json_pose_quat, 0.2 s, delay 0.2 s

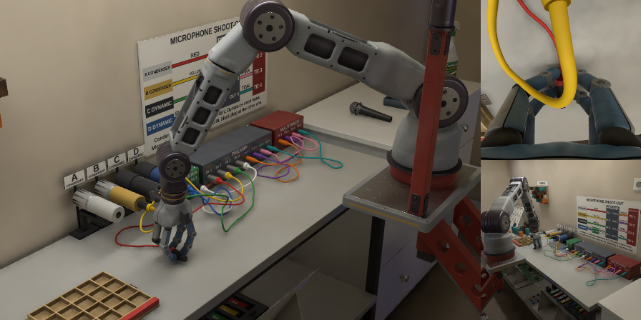R 647 411 20, 7 -1 -100, -15 -99 0, 1, tips 19 -8 146, 18 10 147, -18 15 146, -18 -13 146. Base. Camera -308 1359 866, 56 -72 -41, -79 -62 0
{"arm": {"position": [0.647, 0.411, 0.020], "rotation": [0.004, 0.997, -0.074, 0.037], "gripper": 0.001, "thumb": [0.019, -0.008, 0.146], "index": [0.018, 0.010, 0.147], "middle": [-0.018, 0.015, 0.146], "ring": [-0.018, -0.013, 0.146]}, "base": [0.000, 0.000, 0.000]}

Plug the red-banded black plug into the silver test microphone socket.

{"arm": {"position": [0.617, 0.425, 0.062], "rotation": [0.001, 0.999, -0.023, 0.038], "gripper": 0.000, "thumb": [0.019, 0.014, 0.134], "index": [0.018, -0.021, 0.128], "middle": [-0.018, -0.017, 0.129], "ring": [-0.018, 0.019, 0.128]}}
